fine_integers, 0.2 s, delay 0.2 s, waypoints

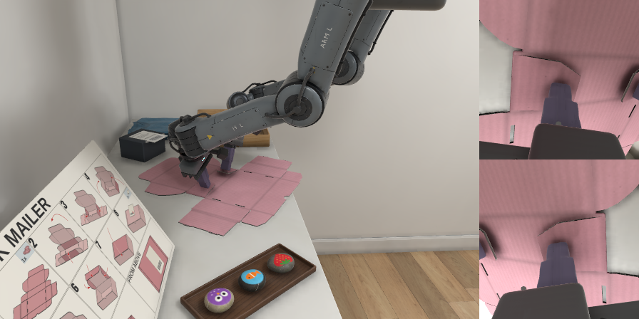R 454 -63 26, 0 42 -91, 0 -91 -42, 0. L 454 72 25, 0 -43 -90, 0 -90 43, 0. Base. Camera -82 937 535, 40 -83 -39, -90 -44 1
45396,-6304,2560,-27051,-39,39,0,45366,7156,2507,27021,3,-25,0,0,0,0

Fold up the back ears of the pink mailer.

45333,-6720,5937,-28361,-559,13,0,45241,7518,5880,28410,-507,-40,41,-5,32,0
